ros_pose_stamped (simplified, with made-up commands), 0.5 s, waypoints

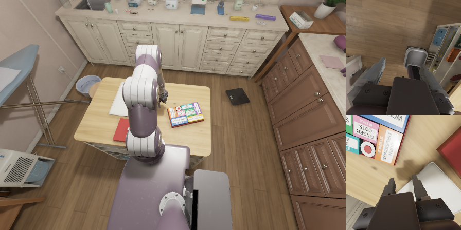R 92 -572 88, -1 -2 -100, 63 78 -2, 47. L 399 299 244, 0 0 -100, 0 -100 0, 94. Base. Head -83 62. Camera -51 -66 885, 6 -47 -88, -99 -12 0
right_pose: {position: {x: 0.0920, y: -0.5718, z: 0.0884}, orientation: {x: -0.333, y: -0.943, z: 0.009, w: 0.000}}
right_gripper: {position: 0.0468}
left_pose: {position: {x: 0.3994, y: 0.2988, z: 0.2438}, orientation: {x: -1.000, y: 0.000, z: 0.001, w: 0.001}}
left_gripper: {position: 0.0940}
base: {forward: 0.0000, left: 0.0000, turn_left: 0.000}
head: {pan: -1.449, tilt: 1.077}

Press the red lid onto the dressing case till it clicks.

right_pose: {position: {x: 0.2409, y: -0.4349, z: 0.0868}, orientation: {x: -0.107, y: -0.994, z: 0.006, w: -0.004}}
left_pose: {position: {x: 0.3998, y: 0.2991, z: 0.2435}, orientation: {x: -1.000, y: 0.000, z: 0.001, w: 0.000}}
base: {forward: -0.0001, left: 0.0000, turn_left: 0.000}
